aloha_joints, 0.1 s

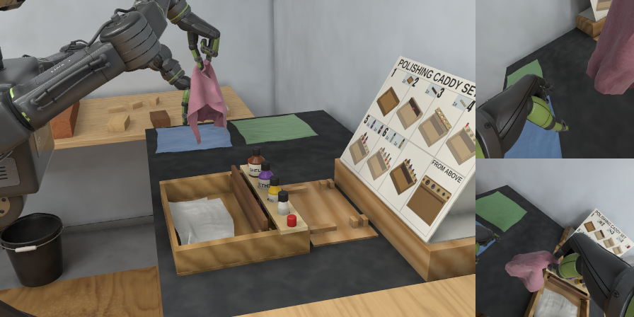R joints 116 -4 -82 70 78 -90 73, 502 131 330, -1 7 -100, 100 4 -1, 0, tips 15 38 125, 17 52 126, 6 45 63, -10 43 56, -22 42 51. L joints 86 75 -85 110 -105 55 -137, 501 315 125, 0 -22 -97, -100 0 0, 54, tips 15 1 125, 15 -92 126, 6 -44 75, -10 -40 66, -21 -39 59. Torso joints 371. Base. Camera 332 -1124 591, 18 91 -39, 98 -21 -5
[1.505, 1.305, -1.476, 1.912, -1.825, 0.968, -2.382, 0.56, 0.015, 0.001, 0.125, 0.015, -0.092, 0.126, 0.006, -0.044, 0.075, -0.010, -0.040, 0.066, -0.021, -0.039, 0.059, 2.019, -0.069, -1.431, 1.218, 1.365, -1.567, 1.274, 0.00, 0.015, 0.038, 0.125, 0.017, 0.052, 0.126, 0.006, 0.045, 0.063, -0.010, 0.043, 0.056, -0.022, 0.042, 0.051, 0.371, 0.000, 0.000, 0.000]

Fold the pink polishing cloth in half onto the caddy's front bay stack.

[1.479, 1.331, -1.468, 1.899, -1.746, 0.905, -2.414, 0.44, 0.015, -0.008, 0.124, 0.015, -0.082, 0.126, 0.006, -0.044, 0.075, -0.010, -0.040, 0.066, -0.021, -0.039, 0.059, 2.019, -0.069, -1.431, 1.218, 1.365, -1.567, 1.274, 0.00, 0.016, 0.051, 0.121, 0.019, 0.039, 0.121, 0.006, 0.045, 0.063, -0.011, 0.042, 0.056, -0.022, 0.042, 0.051, 0.371, 0.000, 0.000, 0.000]
